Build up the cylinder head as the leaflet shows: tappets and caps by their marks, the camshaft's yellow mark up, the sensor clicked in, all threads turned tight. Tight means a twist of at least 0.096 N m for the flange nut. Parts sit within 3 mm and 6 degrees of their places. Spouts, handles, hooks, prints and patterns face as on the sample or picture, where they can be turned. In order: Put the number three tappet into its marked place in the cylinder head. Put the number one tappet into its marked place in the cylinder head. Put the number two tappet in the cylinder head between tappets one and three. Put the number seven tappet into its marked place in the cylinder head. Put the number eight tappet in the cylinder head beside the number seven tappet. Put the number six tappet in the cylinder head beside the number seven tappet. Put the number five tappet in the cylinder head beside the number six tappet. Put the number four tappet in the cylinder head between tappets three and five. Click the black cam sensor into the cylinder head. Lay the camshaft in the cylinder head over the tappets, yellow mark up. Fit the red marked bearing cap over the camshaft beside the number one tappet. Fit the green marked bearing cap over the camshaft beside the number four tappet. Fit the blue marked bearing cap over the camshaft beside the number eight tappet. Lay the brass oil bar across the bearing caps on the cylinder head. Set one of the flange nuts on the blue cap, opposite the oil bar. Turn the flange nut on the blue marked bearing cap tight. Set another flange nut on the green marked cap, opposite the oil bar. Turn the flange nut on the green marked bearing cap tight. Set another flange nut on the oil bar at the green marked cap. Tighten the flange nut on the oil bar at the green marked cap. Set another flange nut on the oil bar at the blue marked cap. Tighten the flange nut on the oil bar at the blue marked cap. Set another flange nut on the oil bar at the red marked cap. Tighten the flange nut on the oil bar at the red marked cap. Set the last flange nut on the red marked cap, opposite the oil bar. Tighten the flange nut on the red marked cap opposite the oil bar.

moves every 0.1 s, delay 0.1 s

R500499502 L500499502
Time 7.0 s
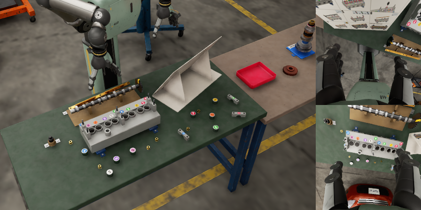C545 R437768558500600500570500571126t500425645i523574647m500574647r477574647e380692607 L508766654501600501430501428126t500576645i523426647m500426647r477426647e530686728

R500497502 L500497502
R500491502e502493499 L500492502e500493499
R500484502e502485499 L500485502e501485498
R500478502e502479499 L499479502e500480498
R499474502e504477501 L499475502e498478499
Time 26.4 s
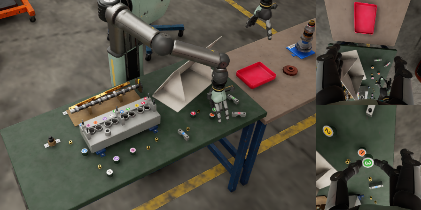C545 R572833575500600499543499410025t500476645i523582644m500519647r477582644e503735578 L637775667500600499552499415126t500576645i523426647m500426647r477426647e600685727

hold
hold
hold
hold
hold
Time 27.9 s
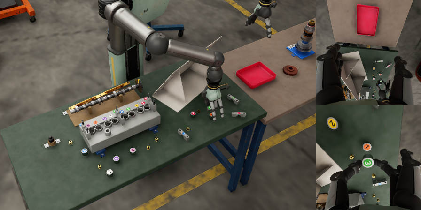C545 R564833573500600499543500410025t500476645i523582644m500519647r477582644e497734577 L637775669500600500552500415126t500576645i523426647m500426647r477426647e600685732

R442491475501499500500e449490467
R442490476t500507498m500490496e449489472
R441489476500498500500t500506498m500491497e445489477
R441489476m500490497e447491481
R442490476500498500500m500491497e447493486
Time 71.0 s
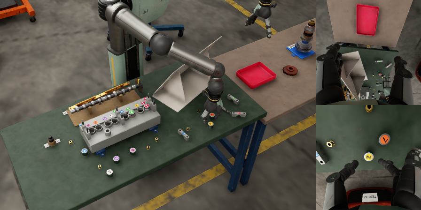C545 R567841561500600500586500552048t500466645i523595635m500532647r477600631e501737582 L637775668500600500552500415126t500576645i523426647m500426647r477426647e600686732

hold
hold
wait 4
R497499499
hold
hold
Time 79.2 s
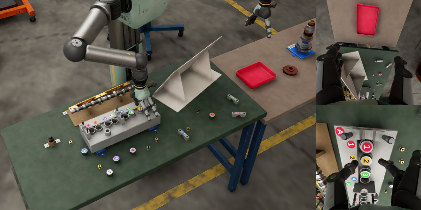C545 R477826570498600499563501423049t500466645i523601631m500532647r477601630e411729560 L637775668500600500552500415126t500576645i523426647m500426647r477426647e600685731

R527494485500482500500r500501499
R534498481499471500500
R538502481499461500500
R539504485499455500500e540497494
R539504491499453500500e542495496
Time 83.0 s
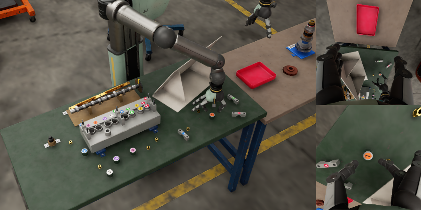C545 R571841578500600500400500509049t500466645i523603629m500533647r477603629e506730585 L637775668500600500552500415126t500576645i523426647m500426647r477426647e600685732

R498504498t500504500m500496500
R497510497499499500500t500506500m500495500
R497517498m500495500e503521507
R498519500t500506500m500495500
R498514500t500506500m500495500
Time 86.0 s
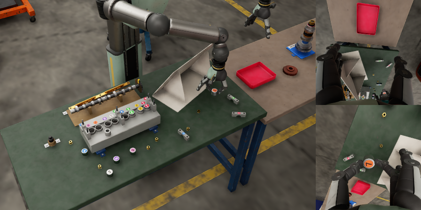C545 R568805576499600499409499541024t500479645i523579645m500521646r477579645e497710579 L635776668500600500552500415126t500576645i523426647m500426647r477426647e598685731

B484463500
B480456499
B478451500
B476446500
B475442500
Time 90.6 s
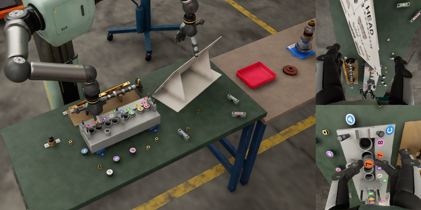C545 R425824542500600500450500587024t500479645i523579645m500521646r477579645e361720518 L537775628500600500552500415126t500576645i523426647m500426647r477426647e500684693

hold
R498501499
hold
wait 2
R498503497501501500500
R498505494
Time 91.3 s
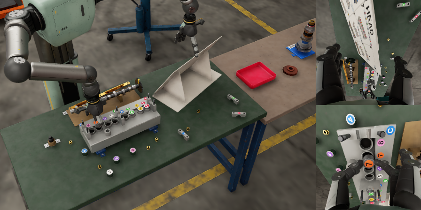C545 R425825542500600500450500587024t500479645i523579645m500521646r477579645e361720518 L537775628500600500552500415126t500576645i523426647m500426647r477426647e500684693

R498505496501500500500
R498504499
R498505500
R498506500
R498507500
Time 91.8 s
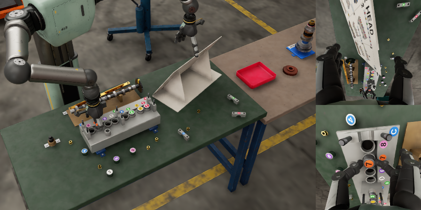C545 R425827540500600501450499587024t500480645i523579645m500521646r477579645e360721518 L537775628500600500552500415126t500576645i523426647m500426647r477426647e500684693

R498507500
Rt500512496m500479492
hold
hold
R498502499t500506498m500489497
Rt500501500m500500501
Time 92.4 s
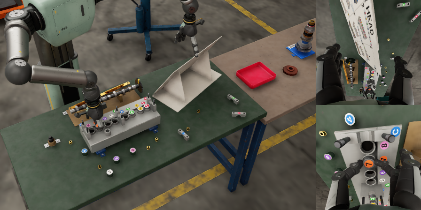C545 R425829541500600501450499587024t500479645i523579645m500521646r477579645e361723518 L537775628500600500552500415126t500576645i523426647m500426647r477426647e500684693

R498503500t500499500m500501500
hold
Rt500499499m500500499
Rt500499500m500501500
Rt500495500i500502499m500504500r500502499
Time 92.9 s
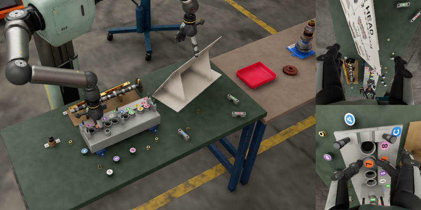C545 R425830540500600501450499587028t500477645i523579645m500523646r477579645e361723518 L537775628500600500552500415126t500576645i523426647m500426647r477426647e500684693

Rt500490500i500512493m500509500r500512493
Rt500489500i500517490m500513500r500517489
Ri500517489m500508500r500517489
Ri500511492m500503500r500513491
Ri500506495m500499500r500508494
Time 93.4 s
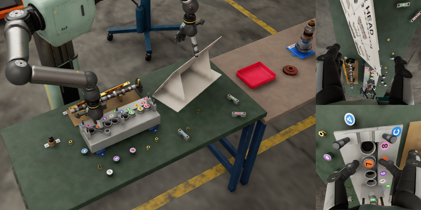C545 R425830540500600501450499587049t500467645i523596635m500534646r477597634e361723518 L537775628500600500552500415126t500576645i523426647m500426647r477426647e500684693

R499493500i500504496
R499484499i500503497r500502498
R505476496i500504496
R512471493i500504496
R519477490500497500500r500501499
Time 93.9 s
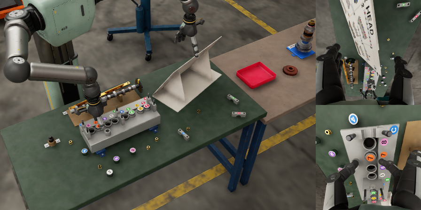C545 R427822539500600501450499587050t500466645i523599633m500533646r477602630e360720518 L537775628500600500552500415126t500576645i523426647m500426647r477426647e500684693

R522488488500492500500
R527497486500482500500e536494513
R532503483499472500500
R537506481499463499500i500504496
R538508481499457499500
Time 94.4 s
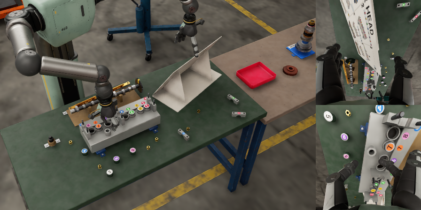C545 R442818531499600501425498566050t500466645i523598633m500533646r477602629e372715522 L537775628500600500552500415126t500576645i523426647m500426647r477426647e500685693

R536511482499459498500
R533513483499465498500
R526515486499475499500i500504496
R520517489499485499500
R515526491499493499500
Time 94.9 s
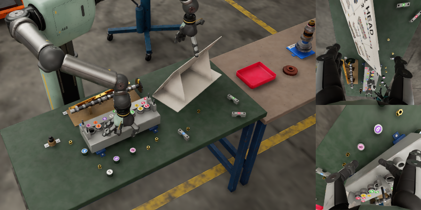C545 R461825522499600501400499510050t500466645i523598633m500533646r477602629e391717532 L537775628500600500552500415126t500576645i523426647m500426647r477426647e500684693

R510537493
R505535496i500504496e525543526
R500525499e518537522
R495515500500501500500e515525517
R494508501
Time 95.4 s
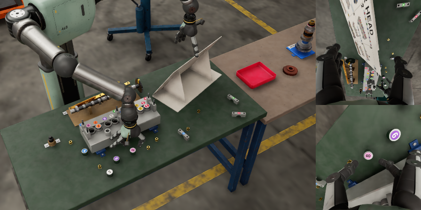C545 R467840519500600501400500506050t500466645i523597634m500533646r477602629e400732540 L537775628500600500552500415126t500576645i523426647m500426647r477426647e500684693

Ri500504496
hold
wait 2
Ri500504497
hold
hold
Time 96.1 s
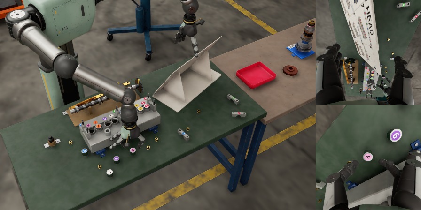C545 R467841519500600500400500506050t500466645i523598633m500533646r477602629e400734540 L537775628500600500552500415126t500576645i523426647m500426647r477426647e500684693

R496505501t500502500i500504496m500498500
R496511501500499500500t500505500m500495500
R495517502
R494519501t500505500m500495500
R494514502t500505500m500495500
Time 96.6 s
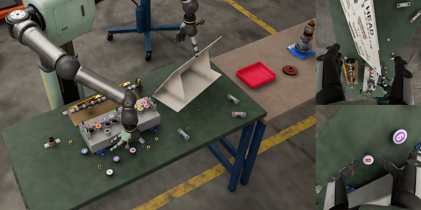C545 R467847519500600501400500505042t500469645i523599633m500529646r477602629e402737543 L537775628500600500552500415126t500576645i523426647m500426647r477426647e500684693

R495506502t500505500m500495500
Rt500505500m500495500
Rt500505500m500495500
Rt500505500m500495500
Rt500505500m500495500
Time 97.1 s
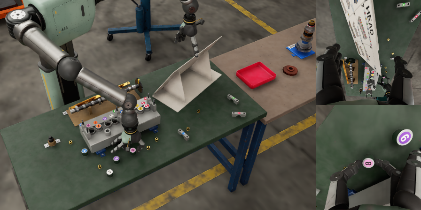C545 R467849519500600500400500505029t500476645i523598633m500522646r477602629e403740544 L537775628500600500552500415126t500576645i523426647m500426647r477426647e500684693

R493498501t500501500m500499500
R494491501t500505498i500503497m500492497r500498502
R494480501t500510496i500499500m500484494r500494505
R494464502t500513495i500496503m500480492
R492452503t500512496i500495504r500494505
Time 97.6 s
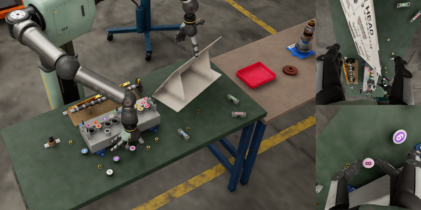C545 R467843519500600500400500505024t500478645i523596635m500520646r477599632e401737542 L537775628500600500552500415126t500576645i523426647m500426647r477426647e500684693

R486452504t500512496i500497503r500494505
R479457507500502500500i500498501r500494505
R472462509500509500500i500498501r500493505
R464467511500516500500i500496502
R455470514501524500500i500495503
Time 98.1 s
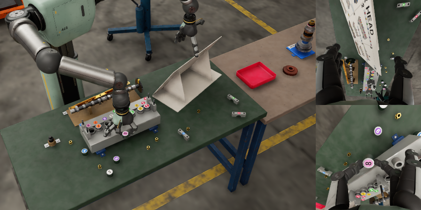C545 R458819522501600499401501514024t500478644i523589639m500520646r477590639e388719530 L537775628500600500552500415126t500576645i523426647m500426647r477426647e500684693

R447473517501531501500i500494503r500498501e463483483
R442479519501535501500i500495503r500498501e462484486
R443487520501535501500i500496502r500497501e465485490
R448502518501530501500i500496502r500497502e473494493
R456516515501523501500r500496502
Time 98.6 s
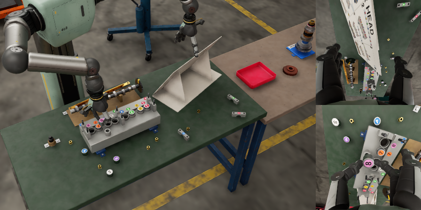C545 R429808532501600499426501567024t500478644i523582643m500520646r477586641e361709519 L537775628500600500552500415126t500576645i523426647m500426647r477426647e500685693

R467527510501515501500i500497501r500495502
R477532506501507500500r500498501
R487528503501502500500i500498501r500497501
R494520502r500496501e510517500
R498512501500500500500
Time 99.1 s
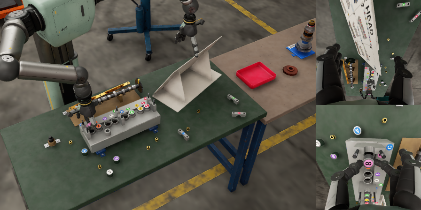C545 R417822536500600500440500580024t500478644i523579645m500520646r477581644e351716517 L537775628500600500552500415126t500576645i523426647m500426647r477426647e500685693

R498505501
R498501500
hold
hold
hold
hold
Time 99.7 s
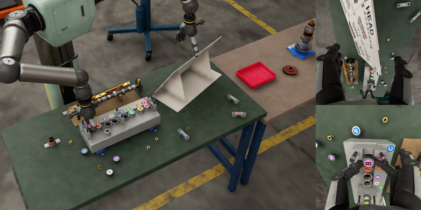C545 R417824536500600500440500580024t500478644i523578645m500520646r477577645e351719516 L537775628500600500552500415126t500576645i523426647m500426647r477426647e500685693

R499503500500499500500
R498505499501498501500
R498505499
R498504500
R498505500
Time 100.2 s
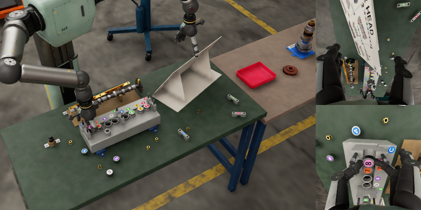C545 R417826536499600501439499579024t500478644i523578645m500520646r477577645e352720516 L537775628500600500552500415126t500576645i523426647m500426647r477426647e500685693

R498506500
R498506500
R498506500
R498504500
R498502500
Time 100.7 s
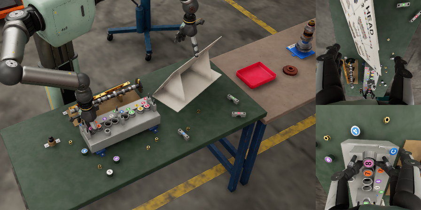C545 R417829536499600501439499579024t500478644i523578645m500520646r477577645e353722516 L537775628500600500552500415126t500576645i523426647m500426647r477426647e500685693

hold
hold
R498501500t500506498m500490497
R498502500t500501500m500500501
Rt500499500m500501500
hold
